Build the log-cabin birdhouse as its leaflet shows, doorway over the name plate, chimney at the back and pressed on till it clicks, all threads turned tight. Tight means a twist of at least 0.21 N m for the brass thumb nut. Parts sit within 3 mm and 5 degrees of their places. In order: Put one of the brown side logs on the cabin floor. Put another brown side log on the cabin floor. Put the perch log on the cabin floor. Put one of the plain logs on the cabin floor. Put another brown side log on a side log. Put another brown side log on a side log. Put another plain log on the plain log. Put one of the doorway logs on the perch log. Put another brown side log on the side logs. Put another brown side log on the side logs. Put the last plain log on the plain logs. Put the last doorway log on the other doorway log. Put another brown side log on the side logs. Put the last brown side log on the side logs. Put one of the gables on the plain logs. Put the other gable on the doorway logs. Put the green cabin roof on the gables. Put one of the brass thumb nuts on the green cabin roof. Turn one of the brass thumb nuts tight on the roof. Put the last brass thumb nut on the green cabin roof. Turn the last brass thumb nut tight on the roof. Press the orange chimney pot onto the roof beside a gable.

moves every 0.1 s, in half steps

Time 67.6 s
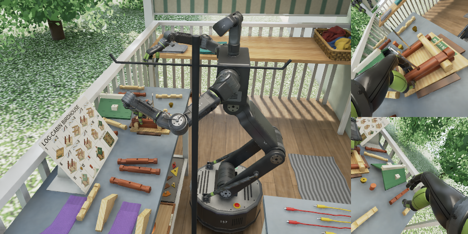C531 R455669703478597490411476461036t515521625i524572625m507573625r490541566l479539560e551651754 L446713599503600500482500402029t516474624i524429625m507429625r490457557l478459552e498681537

Lt499505500m500498500r500501504l501502506
L502494499l501500503
L502476499r500500502l500500503
L499454498498500501500l500500502
L493438501501496504500r500500502
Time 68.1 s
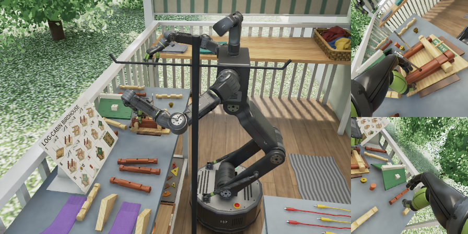C531 R455669703478597490411476461036t515521625i524572625m507573625r490541566l479539560e551651754 L446708599503600499482500402036t515479624i524428625m507427625r490459562l478460557e497679537

L485430504502488509500r500500502
L475434505503478510500r500500502l501500501
L467438504507472515500r500500502
L466442503509470516500
L466442500510470515500r500501501l500501501
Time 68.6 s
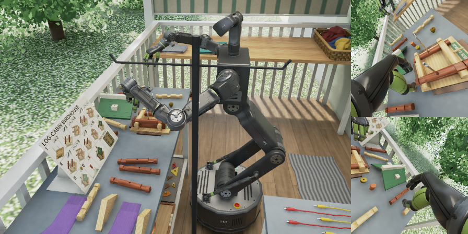C531 R455669703478597490411476461036t515521625i524572625m507573625r490541566l479539560e551651754 L438691600492600504502504400036t515479624i524428625m507427625r490459565l479460559e496674536

L467440499513470515500r500501501
L471440496513470515500e503484485
L471438493516470516500
L474438491516470516500
L474436488517472514500
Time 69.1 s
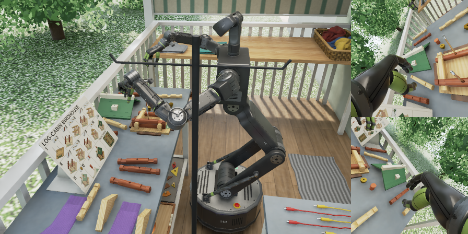C531 R455669703478597490411476461036t515521625i524572625m507573625r490541566l479539560e551651754 L429675599476596512529519406036t515479624i524428625m507427625r490460566l478461560e496670532

L476434487517472514500
L479436484519474513500
L480434480520474515500
L482436476520474515500
L484438472522474513500
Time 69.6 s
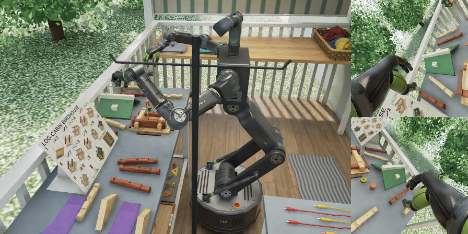C531 R455669703478597490411476461036t515521625i524572625m507573625r490541566l479539560e551651754 L421657595460589520547540421036t515479624i524428625m507427625r490460566l478461560e498668529

L486444468522474510500
L486448462521472509500
L487454456521472506500
L489464452521472503500
L489474447521470500500
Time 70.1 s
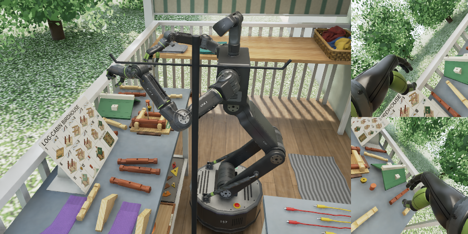C531 R455669703478597490411476461036t515521625i524572625m507573625r490541566l479539560e551651754 L417644584448581526562557446036t515479624i524428625m507427625r490460566l478461560e501668524

L488482442521470500500
L490492438519470497500
L490500441516472494500
L495502463510484497500
hold
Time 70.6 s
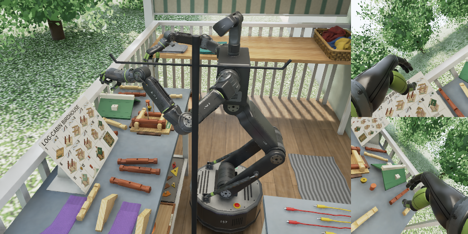C531 R455669703478597490411476461036t515521625i524572625m507573625r490541566l479539560e551651754 L413642569444579526574562472036t515479624i524428625m507427625r490460566l478461560e506670519

L503498500
hold
hold
hold
hold
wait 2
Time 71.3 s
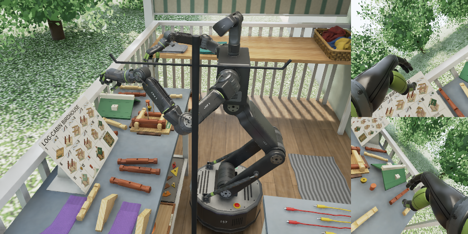C531 R455669703478597490411476461036t515521625i524572625m507573625r490541566l479539560e551651754 L413642569444579525574562472036t515479624i524428625m507427625r490460566l478461560e506670519

L498508473507486496500
L494518443514474491500
L495528429515470487500
L496536430514470486500
L497542432513470484500
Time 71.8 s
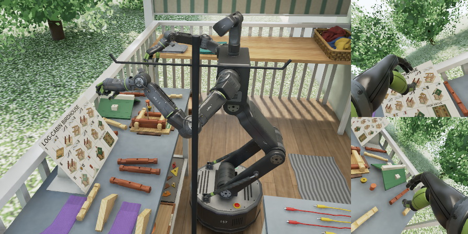C531 R455669703477597490411476461036t515521625i524572625m507573625r490541566l479539560e551651754 L412650554446581522583555498036t515479624i524428625m507427625r490460566l478461560e511671516

L500548432511472483500
L504552434511472483500
L507556434510470481500
L512558433507470481500
L514560433506472479500e523498484
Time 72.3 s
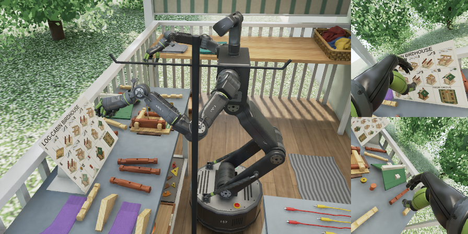C531 R455669703478597490411476461036t515521625i524572625m507573625r490541566l479539560e551651754 L413666535456588517588539527036t515479624i524428625m507427625r490460566l478461560e517673511

L517562436506472479500
L521562438506472479500
L525562440505472478500
L528560437503472479500
L531558437503472482500
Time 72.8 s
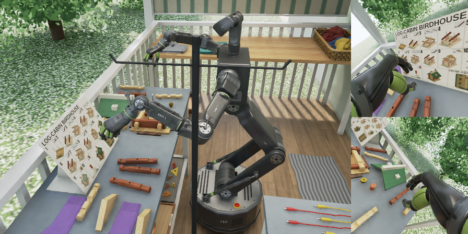C531 R455669703478597490411476461036t515521625i524572625m507573625r490541566l479539560e551650754 L420684517471595512583519552036t515479624i524428625m507427625r490460566l478461560e523673508

L537556438503470482500
L541552437502468480500
L541550440500470482500
L544548440500470482500
L546546440499468483500
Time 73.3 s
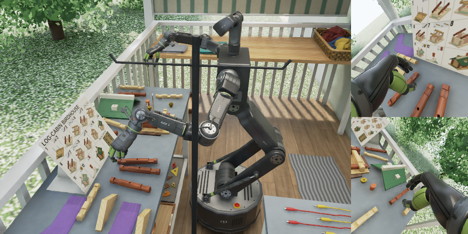C531 R455669703478597490411476461036t515521625i524572625m507573625r490541566l479539560e551650754 L431699499485599507567505574036t515479624i524428625m507427625r490460566l478461560e529673504

L552542441497468484500
L553538442497468484500
L553534445497468487500e517488489
L550530448497470487500e515488490
L546522456495476488500
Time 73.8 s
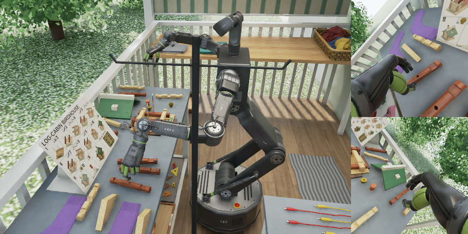C531 R455669703478597491411476461036t515521625i524572625m507573625r490541566l479539560e550651754 L445710484497600502542499591036t515479624i524428625m507427625r490460566l478461560e534670501

L537516466495480491500
L521506482
L509500495500496497500
hold
hold
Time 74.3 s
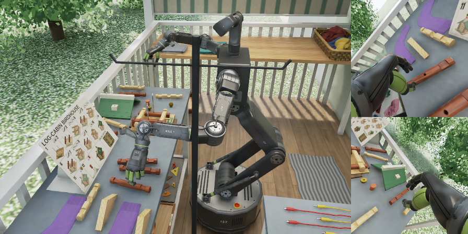C531 R455669703478597491411476461036t515521625i524572625m507573625r490541566l479539560e550651754 L449712480500600501536499593036t515479624i524428625m507427625r490460566l478461560e535670501

hold
hold
L501496504
hold
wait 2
L505510503
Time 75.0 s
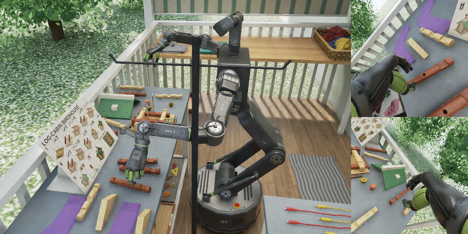C531 R455669703478597491411476461036t515521625i524572625m507573625r490541566l479539560e550651754 L449712480500600501536499593036t515479624i524428625m507427625r490460566l478461560e535670501

L507522505498502501500
L505532503
L504534502
L503534500
L503528500
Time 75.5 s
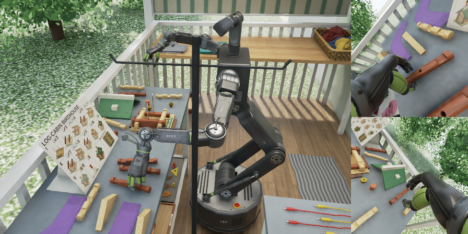C531 R455669703478597491411476461036t515521625i524572625m507573625r490541566l479539560e550651754 L450721481500600500537500593036t515479624i524428625m507427625r490460566l478461560e537673501

L501520502
L501512502
L501504502
hold
hold
Lt500496500i500505500m500505500
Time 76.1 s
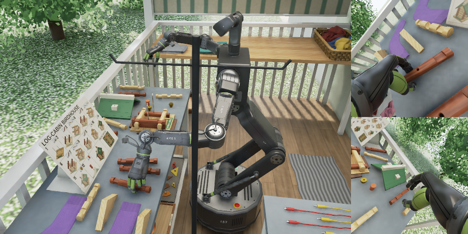C531 R455669703478597491411476461036t515521625i524572625m507573625r490541566l479539560e550651754 L450724481500600500537500593036t515479624i524428625m507427625r490460566l478461560e537675502

Lt500490500i500511500m500511500
Lt500490500
Lt501491499i499504499m499503499r500500499l500500499
Lt502477492i498510496m499509495r500500497l501500498
Lt504463483i497518493m499516492l501500497
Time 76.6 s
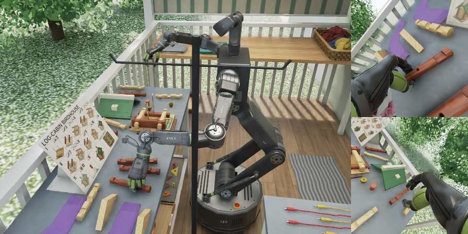C531 R455669703478597491411476461036t515521625i524572625m507573625r490541566l479539560e550651754 L450724481500600500537500593018t515469623i523436625m506436624r490460563l479461558e537675502

Lt505462481i497520492m499518491r500500497
Lt505462481i497522492m499520491r500500497l501499497
L503494500
L503482500i498523491r500500497l501499498
L503464503t505464483i498521492l500500498
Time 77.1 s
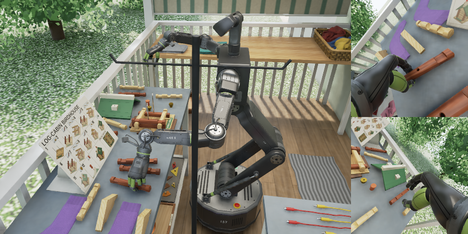C531 R455669703478597491411476461036t515521625i524572625m507573625r490541566l479539560e550651754 L450722481500600500537500593017t515469623i523436625m508436624r490460560l479460555e537674502

L501442510500504500500t504467485i498519493m497517493r500499497l500500498
L495428522500512500500t504470487i498517494m497515494l500500498
L486428548500524500500t503472489i499515495m498514495r500499498l500499498
L479438575502534499500t503474490i499514495m500513495
L477448582500538500500t503476491m500512495r499499499
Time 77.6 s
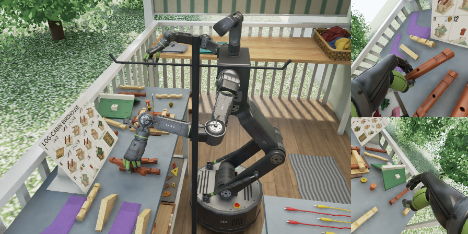C531 R455669703478597491411476461036t515521625i524572625m507573625r490541566l479539560e550651754 L446705493500600500555500583018t515469624i524436625m507436625r490459557l479459552e535669500

L477456582500540500500t503477492i498512496l500499499
L478462576501540502500t502478492m499511495r500499499
L480466572501540502500r500498499
L483468567500540500500t503477491
L483468564502540499500t503474490i498513496m499513495
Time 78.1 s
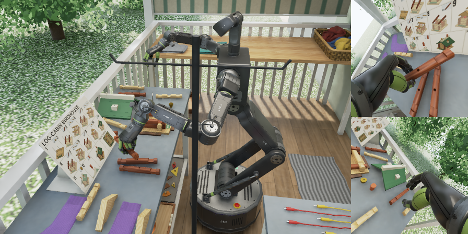C531 R455669703478597491411476461036t515521625i524572625m507573625r490541566l479539560e550651754 L439695514500600500584500554018t515470624i524436625m507436625r490457556l478459551e529670503

L482470562503540500500t503472489i498514495m499513494
L483470561501540502500t504471488i498515495m499514494
L485470560501540502500
L485470557500540500500
L485472557500540500500
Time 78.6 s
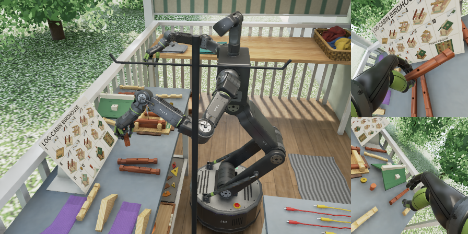C531 R455669703478597491411476461036t515521625i524572625m507573625r490541566l479539560e550651754 L435688529500600500598500521018t515469624i524436625m507436625r490457556l478459551e523672507

L484474555501540502500
L485474554501540502500t503473489
L487474556500542500500
L489474556500540500500
L494476558503540500500
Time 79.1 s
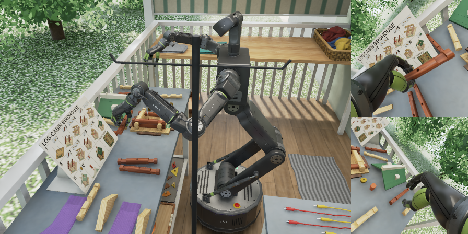C531 R455669703478597491411476461036t515521625i524572625m507573625r490541566l479539560e551651754 L430682545500600500598500482018t515470624i524437625m507436625r490457556l478459551e515672513

L496478558503540500500t503474490i498514496m499513495
L498482557500540500500
L502484558500540500500
L505484561501540502500t503475491i498513495m499512495
L507486562501540502500t503477491i498512495
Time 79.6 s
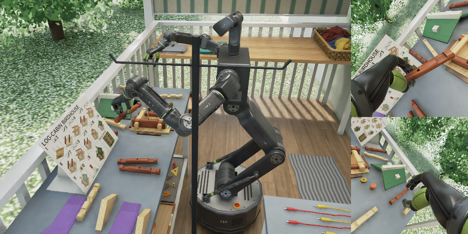C531 R455669703478597491411476461036t515521625i524572625m507573625r490541566l479539560e551650754 L430677561499600500584501447018t515470624i524437625m507436625r490457556l478459551e507672520

L510488559500540500500t503478492m499511495
L515490558500540500500
L517492561500540500500t503474491i498513496m499512495
L522496563500540500500t504472489i498514495m499513494
L523498562502538499500t504471488i498515495m499514494
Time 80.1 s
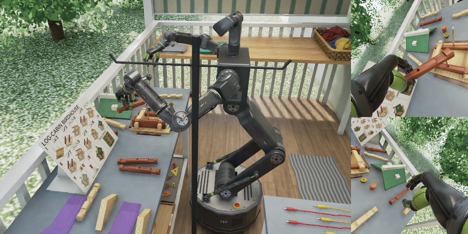C531 R455669703478597490411476461036t515521625i524572625m507573625r490541566l479539560e551650754 L434676578500600500558500419018t515470624i524436625m507436625r490457556l478459551e500672528

L524496563502540499500t503472488
L526496565500540500500t503472489i497514495m499513494
L527498569501540502500t503473489i497514495
L527498569501540502500
L528498573500540500500
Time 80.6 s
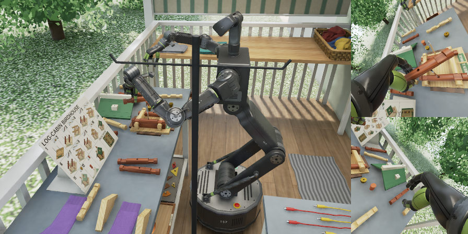C531 R455669703478597490411476461036t515521625i524572625m507573625r490541566l479539560e551650754 L441676597499600500523500403018t515470624i523436625m507436625r490457556l478459551e494672538

L530498576502540499500
L533496582502540499500
L534496587500538500500
L535496591500536500500
L534498587500530500500
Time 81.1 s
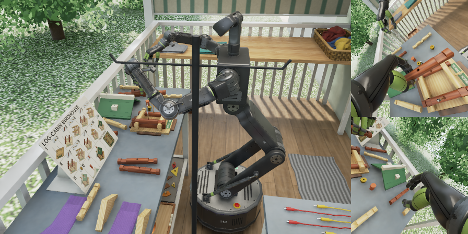C531 R455669703478597490411476461036t515521625i524572625m507573625r490541566l479539560e551650754 L449676621500600500487500401018t515469624i523436625m507436625r490457556l478459551e487671554

L528498571500518500500
L520498549
L511498522
L505498503
hold
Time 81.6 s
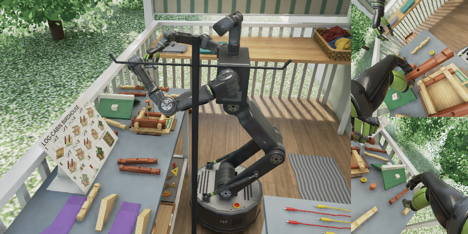C531 R455669703477597490411476461036t515521625i524572625m507573625r490541566l479539560e551650754 L453676630500600500482500402018t515469624i523436625m507436625r490457556l478459551e486671562

hold
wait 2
L502498496
L502498493
hold
hold
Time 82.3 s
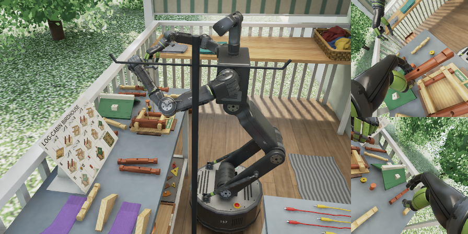C531 R455669703478597490411476461036t515521625i524572625m507573625r490541566l479539560e551650754 L453676629500600500482500402018t515469624i523436625m507436625r490457556l478459551e486671561

hold
L502502499497502500500
L502506499496504498500
L503514500497502500500
L503520497
L502520496
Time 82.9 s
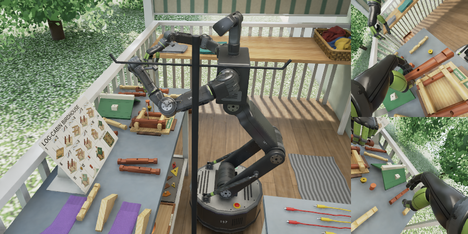C531 R455669703478597490411476461036t515521625i524572625m507573625r490541566l479539560e551650754 L453679629500600498481498402018t515469624i523436625m507436625r490457556l478459551e486672562

L502516496
L502510499
hold
hold
hold
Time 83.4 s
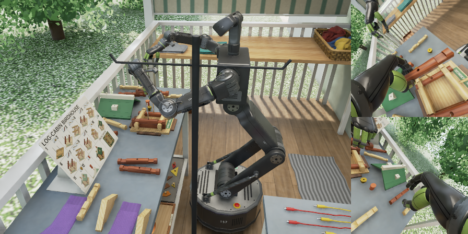C531 R455669703478597490411476461036t515521625i524572625m507573625r490541566l479539560e551650754 L453682629500600498481498402018t515469624i523436625m507436625r490457556l478459551e487674561

L503512497501500502500
L503528497501500504500
L503540497
L503548497
L502558496
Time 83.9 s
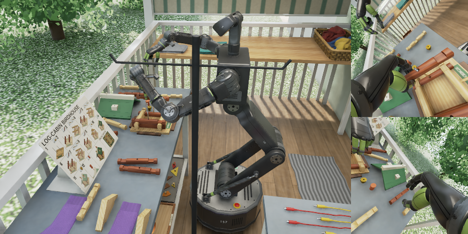C531 R455669703478597490411476461036t515521625i524572625m507573625r490541566l479539560e551650754 L453694629498600498481498402018t515469624i523436625m507436625r490457556l478459551e490681559

L500562497
L502560499
L502556499
L503548497i499513496m498513495
L503538497
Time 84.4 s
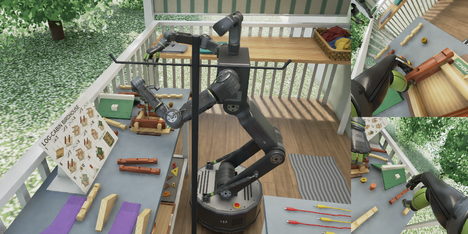C531 R455669703478597490411476461036t515521625i524572625m507573625r490541566l479539560e551650754 L453709630498600498481498402018t515469624i524436625m506436625r490457556l478459551e494688557

L502528499
L502520499t502474490m500513495
L502514499499500498500
L502508499499500496500t502475490
Li498513496m499512495
